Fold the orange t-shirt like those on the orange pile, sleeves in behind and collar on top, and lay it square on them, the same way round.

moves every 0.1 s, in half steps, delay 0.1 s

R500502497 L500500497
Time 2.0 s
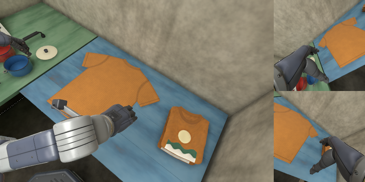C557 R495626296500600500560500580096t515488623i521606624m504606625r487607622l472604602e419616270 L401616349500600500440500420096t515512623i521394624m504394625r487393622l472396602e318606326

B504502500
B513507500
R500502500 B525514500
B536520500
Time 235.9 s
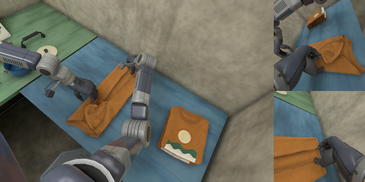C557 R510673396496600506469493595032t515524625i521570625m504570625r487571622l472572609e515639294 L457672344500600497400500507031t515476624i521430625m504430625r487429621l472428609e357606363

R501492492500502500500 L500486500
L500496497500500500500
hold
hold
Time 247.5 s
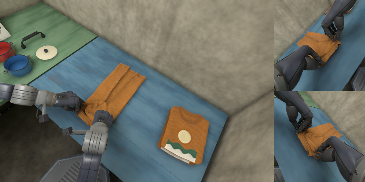C557 R476676316491599508509493599000t515541625i521554627m504555625r488547621l472549609e472662217 L447676331512599495414507449000t511450621i521456623m504437625r487451622l473449609e341621332

R517474525502500499500 L517472532504500499500
R519474528 L519474534
R521474530503500500500 L520474532502500499500
R521474530504500499500 L520474532502500499500
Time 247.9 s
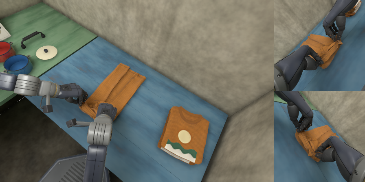C557 R480670322491599509509492599000t515541625i521554627m504555625r488547621l472549609e480663226 L451670338512599497414509449000t511450621i521456623m504437625r487451622l473449609e345617338

R521476527503500498500 L520474532503500498500
R519476528503500498500 L521476534
R519478528 L521476534503500498500e518476524
R519480528503500498500 L520478532e514478522
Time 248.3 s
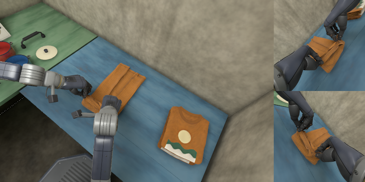C557 R485664329493599511509489599000t515541625i522554627m504555625r488547621l472549609e488663235 L456664345513599498414510449000t511450621i521456623m504437625r487451622l473449609e349613344

R519482528503500498500 L519480531503500498500e516482518
R517482525 L518482529503498498500e515484516
R517484525503500498500 L516482528503498498500
R516486523 L517486525503500498500
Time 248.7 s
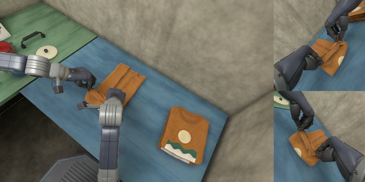C557 R489660335494599513509488599000t515541625i522554627m504555625r488547621l472549609e494662243 L461659353515599500415513449000t511449621i521456623m504437625r487451622l473449609e352608348

R514488522 L516488523
R512490519503500500500 L513488520502500499500
R511492514 L512490519
R508494507 L506496508502500499500
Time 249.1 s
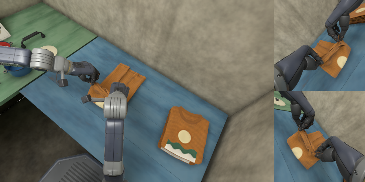C557 R492657340494599514508486599000t515541625i522554627m504555625r488547621l472549609e498660248 L464656359516599501415514449000t511449621i521456623m504437625r487451622l473449609e355606351

R503500500502500499500 L501500502
L499500498
R498500497
hold
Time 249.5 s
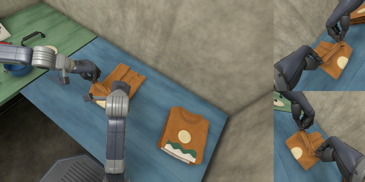C557 R493656342495599515508485599000t515541625i522554627m504555625r488547621l472549609e499660249 L465655360516599502415515450000t511449621i521456623m504437625r487451622l473449609e356605352

hold
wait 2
R506498508 L506498508
R512496519 L512496519502500499500
R518494526502500499500 L518494526
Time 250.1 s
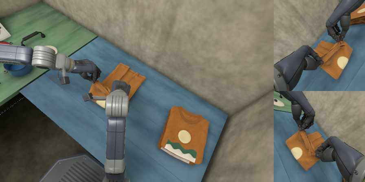C557 R494655342495599515508485599000t515541625i522554627m504555625r488547621l472549609e500659250 L466655361516599502415515450000t511449621i521456623m504437625r487451622l473449609e356605352

R519494528503500498500 L521494530503500500500
R522494531 L522496531504500499500e521488514
R523494533503500498500 L523496533503500498500e520490512
R524498534503500498500 L524498537503500498500e521494511
